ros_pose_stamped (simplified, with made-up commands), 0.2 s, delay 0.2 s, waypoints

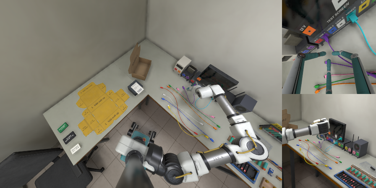R 752 -269 65, 57 6 -82, -81 -11 -57, 25, tips 0 -19 199, 16 9 199, -17 9 200. Base. Camera 163 16 930, 34 16 -93, 42 -91 -1
pose: {position: {x: 0.7516, y: -0.2688, z: 0.0649}, orientation: {x: -0.716, y: 0.630, z: -0.205, w: 0.219}}
gripper: {position: 0.0247}
thumb: {thumb_x: 0.0000, thumb_y: -0.0187, thumb_z: 0.1990}
index: {index_x: 0.0161, index_y: 0.0093, index_z: 0.1992}
middle: {middle_x: -0.0167, middle_y: 0.0090, middle_z: 0.1997}
base: {forward: 0.0000, left: 0.0000, turn_left: 0.000}

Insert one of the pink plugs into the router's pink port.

pose: {position: {x: 0.7168, y: -0.2407, z: 0.0599}, orientation: {x: -0.846, y: 0.435, z: -0.127, w: 0.283}}
gripper: {position: 0.0240}
thumb: {thumb_x: 0.0000, thumb_y: -0.0182, thumb_z: 0.1991}
index: {index_x: 0.0163, index_y: 0.0092, index_z: 0.1992}
middle: {middle_x: -0.0166, middle_y: 0.0089, middle_z: 0.1998}
base: {forward: 0.0000, left: 0.0004, turn_left: 0.000}
